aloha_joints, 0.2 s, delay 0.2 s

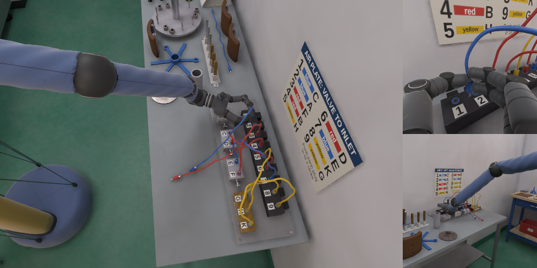R joints 26 76 -76 55 -22 -69 -102, 365 -1254 105, -17 -98 -10, -98 18 -11, 1, tips 0 -15 159, 15 5 161, -15 13 161. Torso joints 901. Base. Camera -252 -1130 1041, 46 7 -88, 13 -99 -1
[0.446, 1.325, -1.329, 0.957, -0.376, -1.202, -1.775, 0.01, 0.000, -0.015, 0.159, 0.015, 0.005, 0.161, -0.015, 0.013, 0.161, 0.901, 0.000, 0.000, 0.000]

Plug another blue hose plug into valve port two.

[0.447, 1.291, -1.389, 0.860, -0.294, -1.143, -1.807, 0.00, 0.000, -0.005, 0.153, 0.015, -0.003, 0.156, -0.015, 0.005, 0.156, 0.901, 0.000, 0.000, 0.000]
